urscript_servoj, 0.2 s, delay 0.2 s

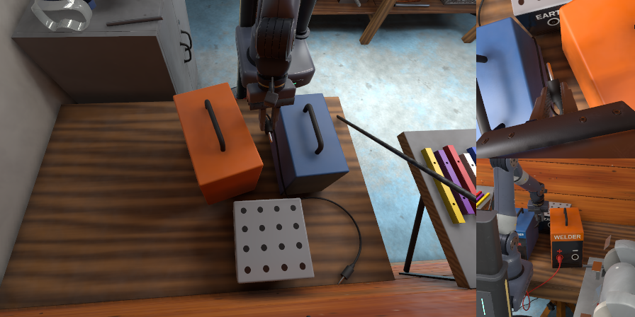R joints 15 15 112 11 36 -27, 435 -75 222, 31 3 -95, 7 -100 -1, 20. Torso joints 402. Base. Camera 752 -207 732, -40 7 -91, 11 99 3
servoj([0.2612, 0.2673, 1.9526, 0.1850, 0.6330, -0.4628])
rq_move(208)
set_torso([0.402])
set_base([0.000, 0.000, 0.0000])

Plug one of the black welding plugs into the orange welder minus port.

servoj([0.5681, 0.1541, 2.1350, 0.4420, 0.7796, -1.1531])
rq_move(254)
set_base([0.000, 0.000, 0.0003])
